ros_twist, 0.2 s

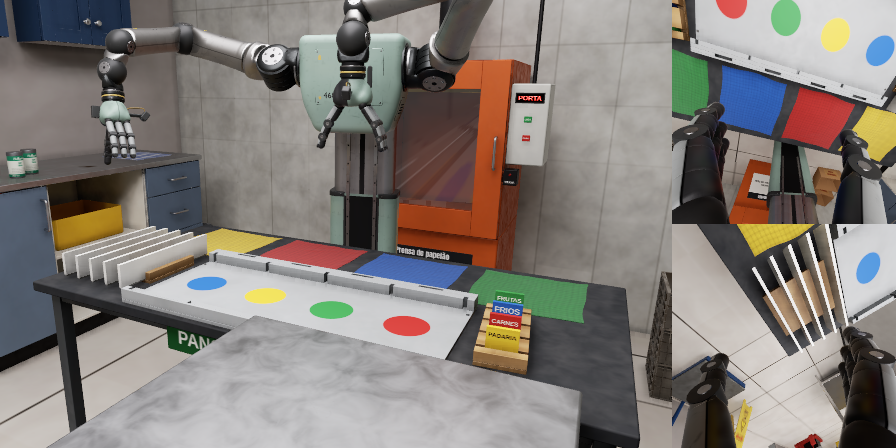R 385 -598 278, 23 12 -97, 55 80 23, 126, tips 0 -75 145, 23 74 147, 0 74 147, -23 74 147. L 404 74 338, 0 0 -100, 0 -100 0, 126, tips 0 76 145, 23 -74 147, 0 -74 147, -23 -74 147. Base. Camera 1622 367 460, -94 -25 -25, -26 96 1

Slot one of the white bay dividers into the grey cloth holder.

right_twist: {linear: {x: -0.015, y: 0.009, z: -0.160}, angular: {x: 0.19, y: 0.03, z: 0.00}}
right_gripper: {position: 0.126}
right_thumb: {thumb_x: 0.000, thumb_y: 0.000, thumb_z: 0.000}
right_index: {index_x: 0.000, index_y: 0.000, index_z: 0.000}
right_middle: {middle_x: 0.000, middle_y: 0.000, middle_z: 0.000}
right_ring: {ring_x: 0.000, ring_y: 0.000, ring_z: 0.000}
left_twist: {linear: {x: 0.000, y: 0.000, z: 0.000}, angular: {x: 0.00, y: 0.00, z: 0.00}}
left_gripper: {position: 0.126}
left_thumb: {thumb_x: 0.000, thumb_y: 0.000, thumb_z: 0.000}
left_index: {index_x: 0.000, index_y: 0.000, index_z: 0.000}
left_middle: {middle_x: 0.000, middle_y: 0.000, middle_z: 0.000}
left_ring: {ring_x: 0.000, ring_y: 0.000, ring_z: 0.000}
cmd_vel: {linear: {x: 0.000, y: 0.000}, angular: {z: 0.00}}
